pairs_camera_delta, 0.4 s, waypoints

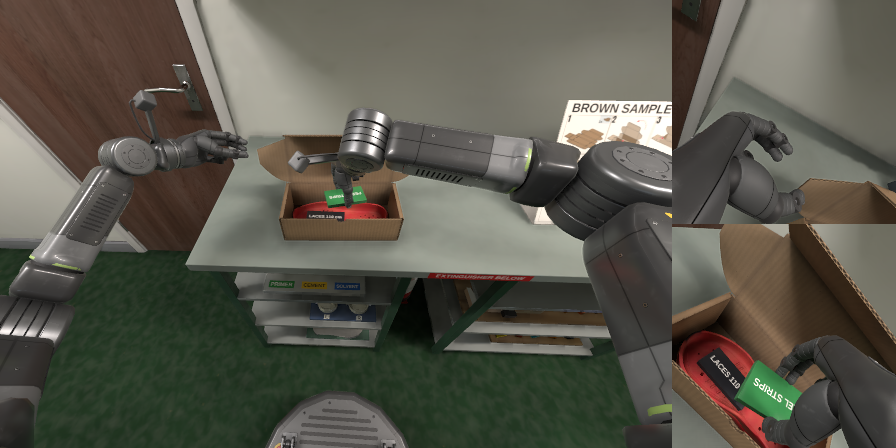R 20 -71 584, 8 63 77, -22 -74 63, 45, tips 15 15 124, 24 75 125, 6 75 125, -10 42 56, -22 42 51. L -228 -180 613, 90 8 44, 31 60 -74, 40, tips 15 -19 125, 24 -74 125, 6 -75 125, -10 -40 66, -22 -39 59. Base. Head 3 45. Camera 1357, 0 -66 -75

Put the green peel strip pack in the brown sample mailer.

R: position x=-53 y=+11 z=+44 rotation rx=-0.1 ry=+8.2 rz=+9.8 grip=-15 thumb thumb_x=+1 thumb_y=+13 thumb_z=-2 index index_x=+0 index_y=-6 index_z=-1 middle middle_x=+0 middle_y=-6 middle_z=-1 ring ring_x=+0 ring_y=+0 ring_z=+0 little little_x=+1 little_y=+0 little_z=+0 | L: position x=-1 y=+0 z=+0 rotation rx=+0.0 ry=+0.0 rz=+0.1 grip=+1 thumb thumb_x=+0 thumb_y=+0 thumb_z=+0 index index_x=+0 index_y=+1 index_z=+0 middle middle_x=+0 middle_y=-1 middle_z=+0 ring ring_x=+0 ring_y=+0 ring_z=+0 little little_x=+0 little_y=+0 little_z=+0 | base forward=+0 left=+0 turn_left=+0.0
